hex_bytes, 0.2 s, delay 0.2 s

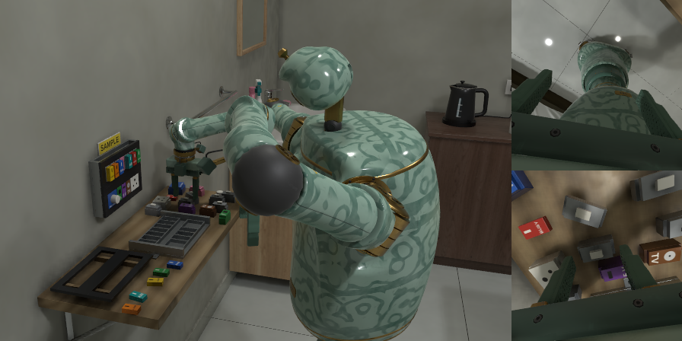R -215 667 1582, 0 100 0, 95 0 -31, 58. L -6 455 929, 0 100 0, -15 0 99, 110. Base. Camera 1567, 1 35 94, 100 -2 0

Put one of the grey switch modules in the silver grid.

8027FF81A800800800BA2800800800800800800000800800800
